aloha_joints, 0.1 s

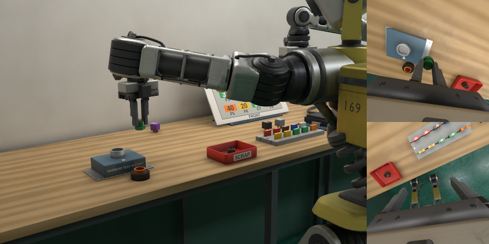R joints 106 34 -82 110 109 -101 79, 369 -101 214, 0 0 -100, 0 -100 0, 110. L joints 117 65 -116 91 101 -89 39, 453 394 133, 1 0 -100, 28 -96 0, 22. Torso joints 333. Base. Camera -717 716 407, 91 -36 -23, -37 -93 -3
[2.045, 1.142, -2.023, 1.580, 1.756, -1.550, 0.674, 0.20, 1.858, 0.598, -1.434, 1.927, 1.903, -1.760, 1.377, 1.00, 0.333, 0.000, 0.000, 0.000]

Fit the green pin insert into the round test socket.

[2.026, 1.243, -2.012, 1.545, 1.710, -1.561, 0.333, 0.00, 1.859, 0.598, -1.434, 1.926, 1.903, -1.760, 1.377, 1.00, 0.333, 0.000, 0.000, 0.000]
